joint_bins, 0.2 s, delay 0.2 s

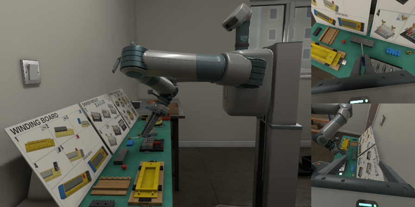R joints 83 33 -46 75 -67 89 -47, 701 -118 1193, 2 82 -57, 100 4 8, 128. L joints 99 19 -114 131 -116 98 149, 520 135 880, 45 33 -83, 58 -81 -1, 13. Torso joints 657. Camera 269 1053 1181, 20 -97 -16, -98 -20 -3

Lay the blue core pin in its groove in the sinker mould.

128 128 128 128 128 128 128 255 127 115 129 127 121 123 115 17 128
